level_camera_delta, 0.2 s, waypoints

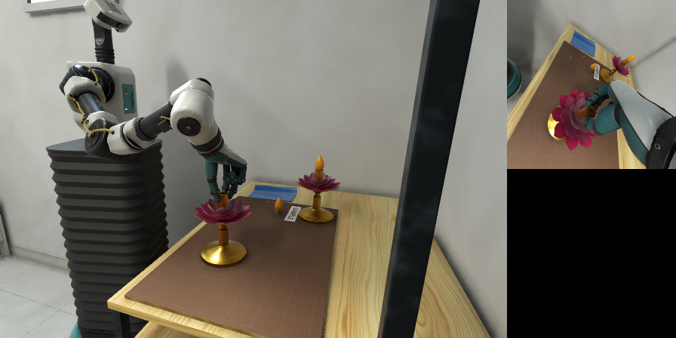R -71 234 637, 0 100 0, 54 0 84, 19, tips 15 30 124, 24 63 126, 6 64 125, -10 41 64, -21 40 58. Base. Camera 407, 0 26 97, 100 -1 0

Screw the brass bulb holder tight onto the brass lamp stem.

R499500500499554501485t501510497i499493498m500495498r500500496l501501497 B500500500
